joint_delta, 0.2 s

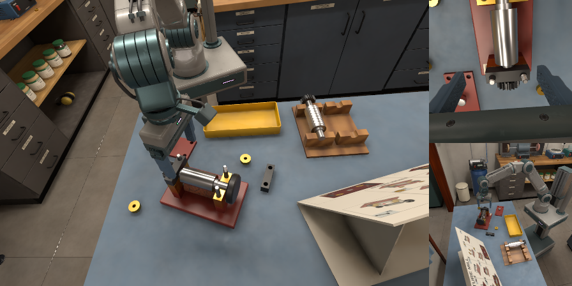R joints 22 34 14 74 -8 73 -58, 630 -138 157, 1 -1 -100, 76 -65 1, 90. Torso joints 459. Camera 947 -119 548, -62 11 -77, 32 94 -12

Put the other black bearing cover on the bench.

R522500496501501499475500
